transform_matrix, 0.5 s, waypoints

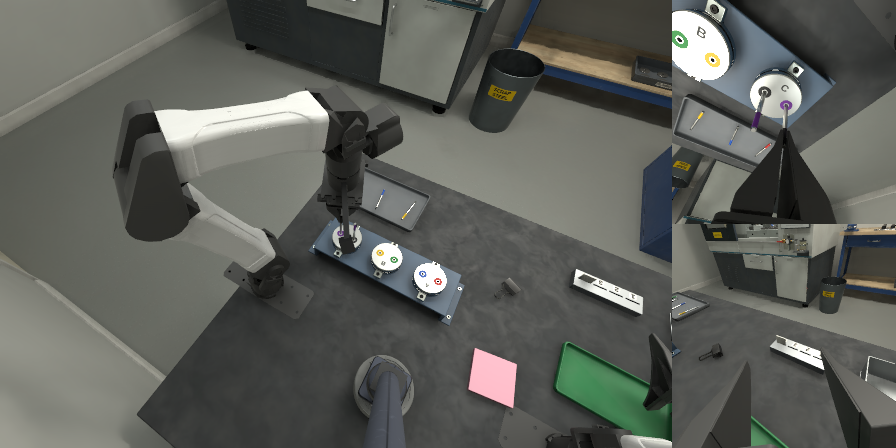R 283 -369 128, 80 53 -27, 58 -81 14, 75. L 220 211 114, 23 11 -97, -42 91 1, 4. Camera -99 36 633, 48 28 -83, 51 -86 0
right matrix: 0.145 0.576 0.804 0.283 0.268 -0.805 0.529 -0.369 0.952 0.138 -0.271 0.128; gripper: 0.075
left matrix: -0.880 -0.416 0.231 0.220 -0.401 0.909 0.113 0.211 -0.257 0.007 -0.966 0.114; gripper: 0.004

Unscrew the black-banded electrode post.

right matrix: 0.145 0.576 0.804 0.283 0.268 -0.806 0.529 -0.369 0.952 0.138 -0.271 0.128
left matrix: -0.273 -0.959 0.076 0.220 -0.926 0.284 0.250 0.211 -0.261 -0.002 -0.965 0.114; gripper: 0.001
